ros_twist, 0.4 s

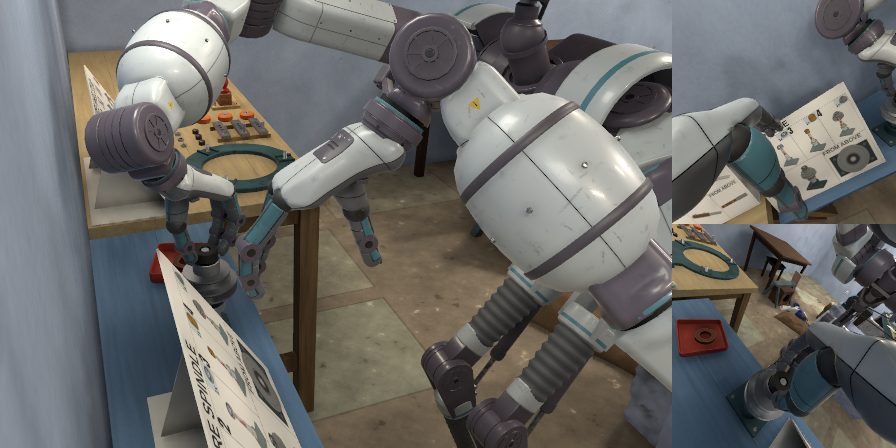R 694 -9 194, 0 -1 -100, -91 -42 0, 32, tips 21 31 153, 34 84 154, 10 83 155. L 628 298 333, 0 0 -100, -100 0 0, 119, tips 22 14 152, 30 -130 154, 6 -130 154. Base. Camera 841 833 703, -36 -80 -48, -92 39 4

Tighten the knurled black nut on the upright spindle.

right_twist: {linear: {x: -0.001, y: -0.002, z: -0.001}, angular: {x: 0.01, y: 0.01, z: 1.14}}
right_gripper: {position: 0.037}
right_thumb: {thumb_x: -0.002, thumb_y: -0.015, thumb_z: 0.002}
right_index: {index_x: 0.001, index_y: 0.010, index_z: 0.001}
right_middle: {middle_x: 0.000, middle_y: 0.011, middle_z: 0.002}
left_twist: {linear: {x: 0.000, y: 0.000, z: 0.000}, angular: {x: 0.00, y: 0.00, z: 0.00}}
left_gripper: {position: 0.119}
left_thumb: {thumb_x: 0.000, thumb_y: 0.000, thumb_z: 0.000}
left_index: {index_x: 0.000, index_y: 0.000, index_z: 0.000}
left_middle: {middle_x: 0.000, middle_y: 0.000, middle_z: 0.000}
cmd_vel: {linear: {x: 0.000, y: 0.000}, angular: {z: 0.000}}
